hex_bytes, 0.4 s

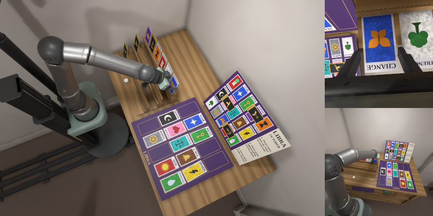R 54 873 516, 59 77 25, -38 -1 93, 72. Camera 1860, 0 92 38, 100 0 0

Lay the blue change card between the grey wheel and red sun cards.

80180484980080080058E
